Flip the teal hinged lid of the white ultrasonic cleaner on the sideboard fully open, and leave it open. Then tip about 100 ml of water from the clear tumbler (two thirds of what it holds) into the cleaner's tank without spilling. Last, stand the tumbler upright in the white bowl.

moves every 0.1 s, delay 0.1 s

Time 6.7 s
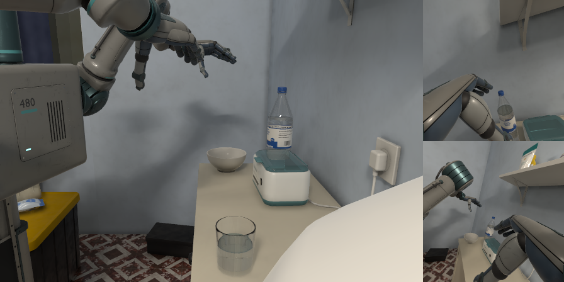C514 R483502406490578561561456566093t515490622i521603619m504605623r487605619l472601598e406485310 L511505536554577466416544468093t515510622i521397619m504395623r487394619l472398598e464464463

hold
L502507497502501499500
L506518493505502496500
L510531488509503494500
L513540484511504492500
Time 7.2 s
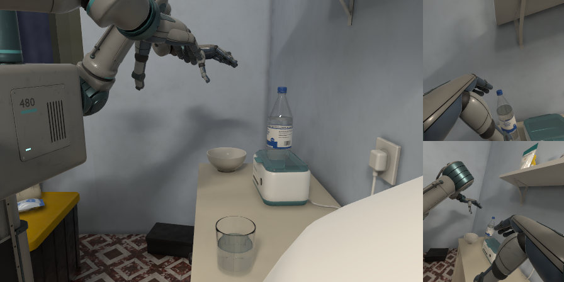C514 R483502406490578561561456566093t515490622i521603619m504605623r487605619l472601598e406485310 L513510534556577469418549472093t515510622i521397619m504395623r487394619l472398598e465464463

L515547480513504491500
L516548479513504490500
L516549476513505490500e513511506
L516547475512506491500
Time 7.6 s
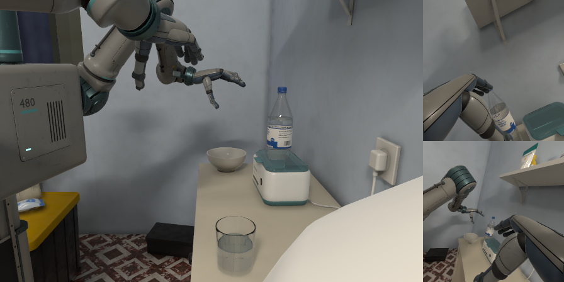C514 R483502406490578561561456566093t515490622i521603619m504605623r487605619l472601598e406485310 L520530525565573480424564488093t515510622i521397619m504395623r487394619l472398598e468467463

L518545471511507492500
L518540467508508494500
L516536461505509496500
L514530456502509497500
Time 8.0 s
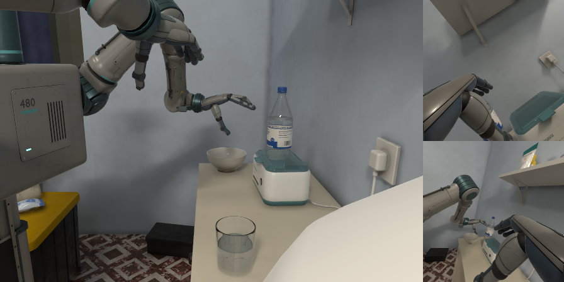C514 R483502406490578561561457566093t515490622i521603619m504605623r487605619l472601598e406485310 L528549512570569483431572506093t515510622i521397619m504395623r487394619l472398598e474473467

L512528458502507498500
L510528462503505498500
L507524469503503498500
L504519478503501499500
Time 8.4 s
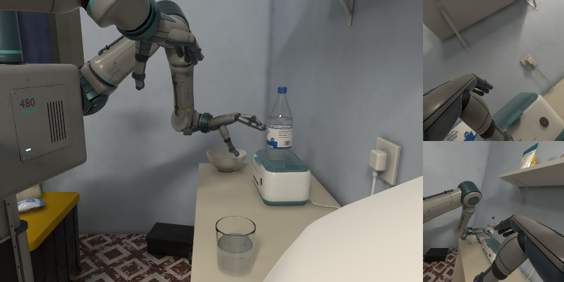C514 R483502406490578561561456566093t515490622i521603619m504605623r487605619l472601598e406485310 L534561494571567479435574515093t515510622i521397619m504395623r487394619l472398598e478478465

L502512487502501499500
hold
hold
L502500500
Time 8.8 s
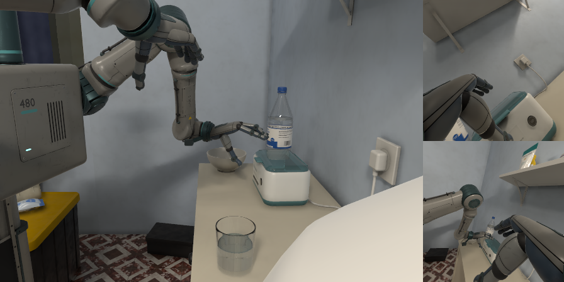C514 R483502406490578561561456566093t515490622i521603619m504605623r487605619l472601598e406485310 L535565490572567480436575518093t515510622i521397619m504395623r487394619l472398598e480481463

L510500498
L519501497
L522502496
L522501497
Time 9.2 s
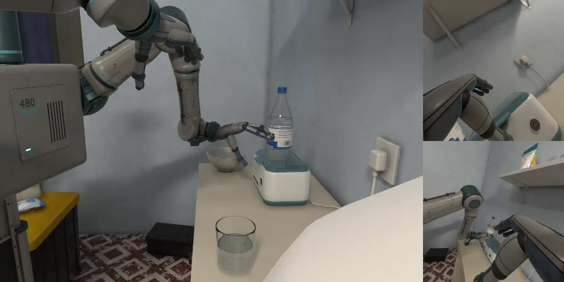C514 R483502406490578561561456566093t515490622i521603619m504605623r487605619l472601598e406485310 L540566489572567479436575518093t515510622i521397619m504395623r487394619l472398598e480481463

L520497497
L515493498
L511486499
L508481500
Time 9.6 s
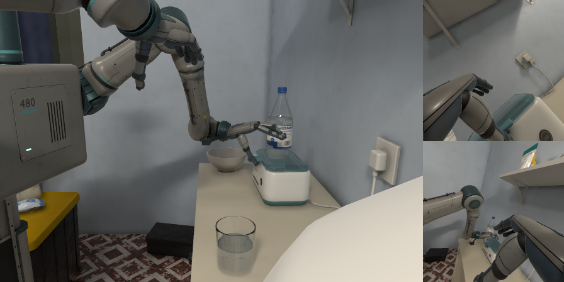C514 R483502406490578561561456566093t515490622i521603619m504605623r487605619l472601598e406485310 L548564488571567479435574518093t516511622i521397619m504395623r487394619l472398598e480481462

L506475500500500497500
L506469501499500495500t498497501
L509464502498500493500e490488496
L514460503497500491500t499498500
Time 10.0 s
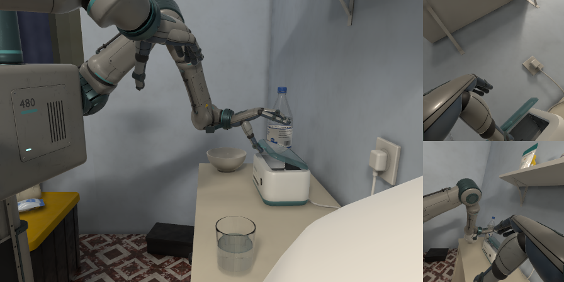C514 R483502406490578561561456566093t515490622i521603619m504605623r487605619l472601598e406485310 L551554488574564479438577518093t516511622i521397619m504395623r487394619l472398598e476476461

L522459503497500490500t499498500
L528464503497500490500
L534469503497500490500t499499500
L539475503497500490500
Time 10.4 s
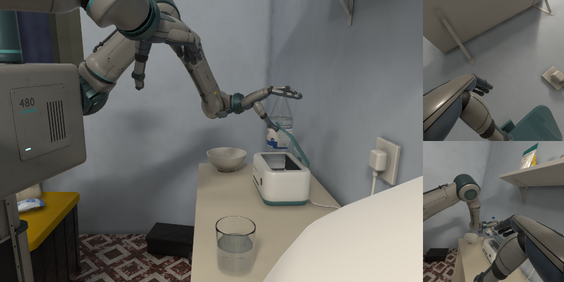C514 R483502406490578561561456566093t515490622i521603619m504605623r487605619l472601598e406485310 L562535490583551477451586514093t515509622i521397619m504395623r487394619l472398598e473473461

L541484503497499490500t500501500
L539493503497499491500
L531499503497500492500
L523502503498500494500
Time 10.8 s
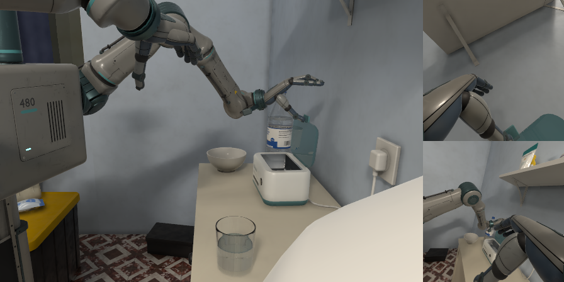C514 R483502406490578561561456566093t515490622i521603619m504605623r487605619l472601598e406485310 L579528492589538475463593510093t514510622i521397619m504395623r487394619l472398598e478478467

L512502501
L504500500500499499500
L500500499
hold
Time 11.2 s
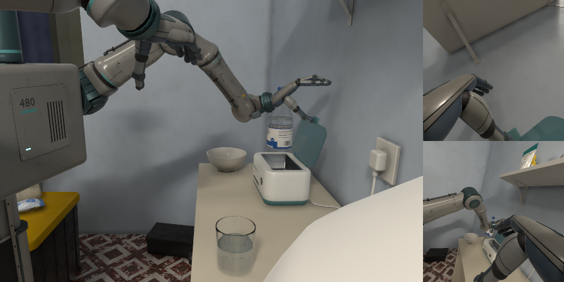C514 R483502406490578561561456566093t515490622i521603619m504605623r487605619l472601598e406485310 L583529493590534475467594509093t515511622i521397619m504395623r487394619l472398598e482483470

L499501500t500498500
L490498502
L477495502t500498500
L464497498497499498500
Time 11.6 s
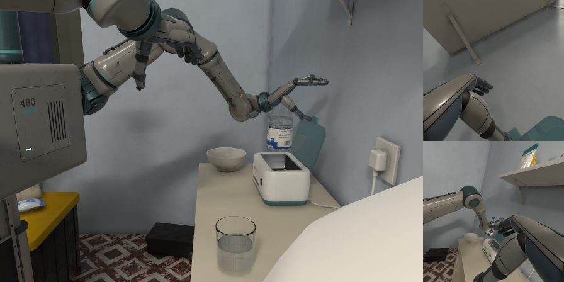C514 R483502406490578561561457566093t515490622i521603619m504605623r487605619l472601598e406485310 L580528493590534475467594509093t515510622i521397619m504395623r487394619l472398598e481481469

L456504492493498496500t500501500
L456515483489496495500t500501500
L461524475485495494500
L465527470483494495500
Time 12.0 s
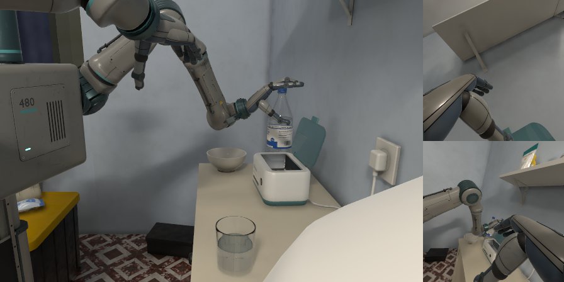C514 R483502406490578561561456566093t515490622i521603619m504605623r487605619l472601598e406485310 L562531487594525476473596496093t515510622i521397619m504395623r487394619l472398598e477477463

L468526468483494497500
L471524467483494500500
L475522467483494502500
L479519466483494504500
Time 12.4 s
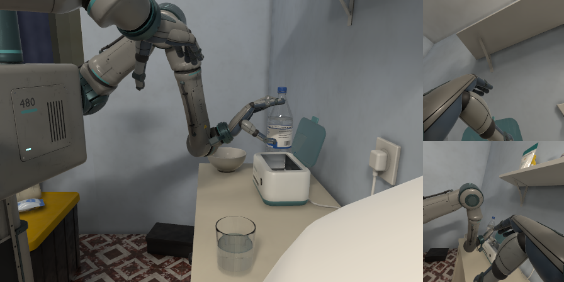C514 R483502406490578561561457566093t515490622i521603619m504605623r487605619l472601598e406485310 L549541473597516480478593469093t515510622i521397619m504395623r487394619l472398598e478479456

L483517466483494506500
L487515466484494508500
L489513466486495510500
L488512465486496512500
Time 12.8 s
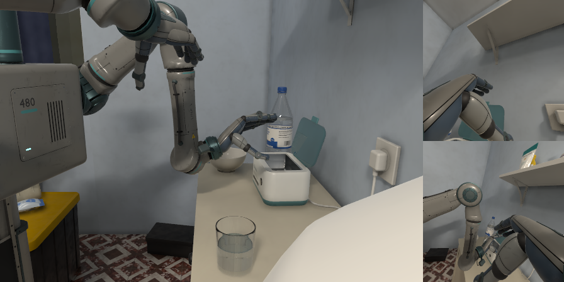C514 R483502406490578561561456566093t515490622i521603619m504605623r487605619l472601598e406485310 L542548458597521486475580445093t515510622i521397619m504395623r487394619l472398598e477478457

L487511466487496513500
L485510465488497515500
L482509465490498515500e503502520
L478510465491498516500e505504516
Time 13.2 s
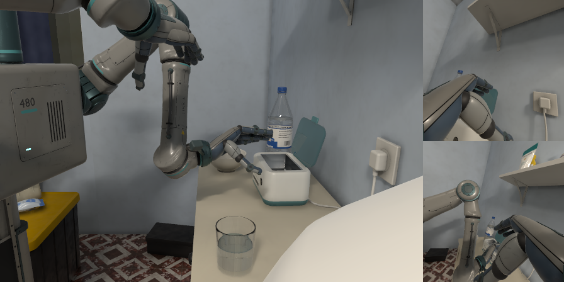C514 R483502406490578561561456566093t515490622i521603619m504605623r487605619l472601598e406485310 L536553442592536486465561429093t515510622i521397619m504395623r487394619l472398598e477477465

L475510465491499517500
L472510464491500517500
L469510464492500517500
L466509464494501518500
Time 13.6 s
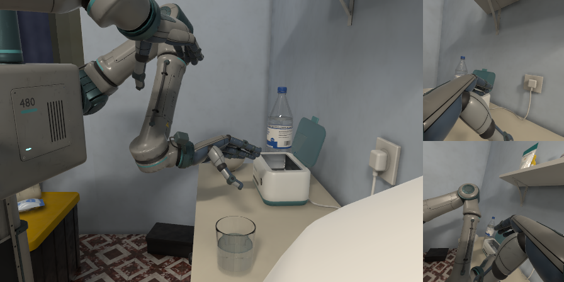C514 R483502406490578561561456566093t515490622i521603619m504605623r487605619l472601598e406485310 L525558427581555481454541421093t515510622i521397619m504395623r487394619l472398598e479479470

L464509464495501518500
L466508467496501517500
L470506471497501515500
L475505477497501512500
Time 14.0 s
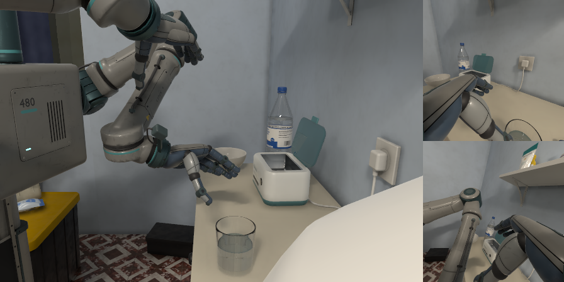C514 R483502406490578561561456566093t515490622i521603619m504605623r487605619l472601598e406485310 L510562411565572476446521419093t515510622i521397619m504395623r487394619l472398598e482483467

L482504483498501509500
L491502491499501505500
hold
hold
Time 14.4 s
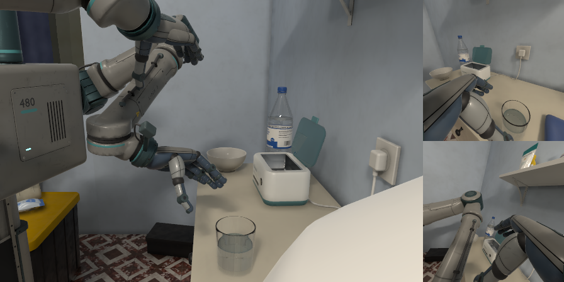C514 R483502406490578561561456566093t515490622i521603619m504605623r487605619l472601598e406485310 L503563405557578473443513419093t515510622i521397619m504395623r487394619l472398598e483486464

L500500501
L501502500
L506508497
L512516493
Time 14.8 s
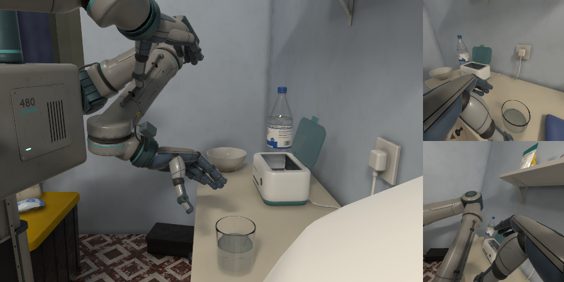C514 R483502406490578561561456566093t515490622i521603619m504605623r487605619l472601598e406485310 L504564405557578473443513419093t515510622i521397619m504395623r487394619l472398598e483486465

L518524490e509520492
L522528489
L520527489
L517523491
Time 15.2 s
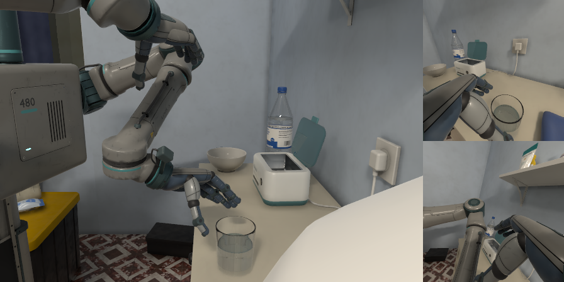C514 R483502406490578561561457566093t515490622i521603619m504605623r487605619l472601598e406485310 L512575401557578473443513419093t515510622i521397619m504395623r487394619l472398598e487494461

L514519493
L510514494
L506509497
hold
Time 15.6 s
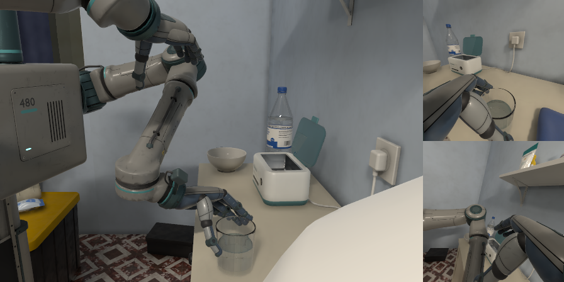C514 R483502406490578561561456566093t515490622i521603619m504605623r487605619l472601598e406485310 L518582398557578473443513419093t515510622i521396619m504395623r487394619l472398598e489501458

hold
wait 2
Lt500494500i500505501m500505500r500505500l500503502
hold
Lt500495500i500499500m500505500r500505500l500503502
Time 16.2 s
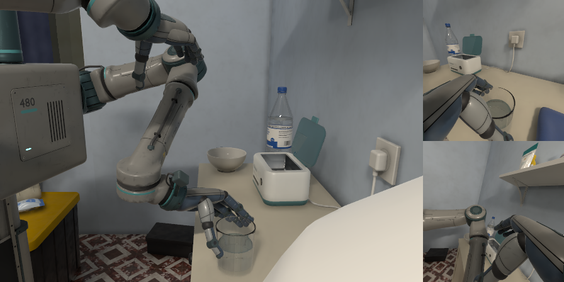C514 R483502406490578561561456566093t515490622i521603619m504605623r487605619l472601598e406485310 L518583398557578473443513419093t515508622i521397619m504396623r488396620l472399599e489501458

Lt500495500m500505500r500504500l500504502
Lt500495500m500505500r500505500
Lt500495500m500505500r500504500l500503502
Lt500495500m500505500r500504500l500502501
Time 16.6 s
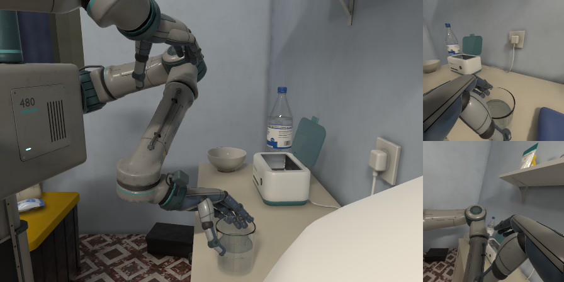C514 R483502406490578561561456566093t515490622i521603619m504605623r487605619l472601598e406485310 L518583398557578473443513419086t515501622i521396619m504403623r488403620l472404601e489501458

Lt500495500m500505500r500504500l500503501
Lm500505500r500504500l500504501
Lt500501500m500505500r500504500l500502501
Lt500494500i500504501m500502500r500499500l500499500
